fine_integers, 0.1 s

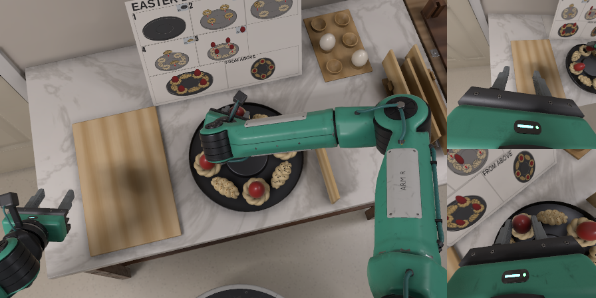R 631 -279 64, 49 -46 -74, -69 -73 1, 42. L 574 178 207, 65 -34 -68, -47 -88 0, 52. Base. Camera 227 -62 1149, 29 -13 -95, -43 -90 -1
63079,-27875,6390,25138,-9935,9658,4188,57445,17805,20712,26381,-6531,11511,5228,0,0,0

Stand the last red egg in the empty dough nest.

63130,-27940,5800,25133,-9932,9657,3843,57459,17829,20699,26386,-6537,11511,5228,11,-5,-3
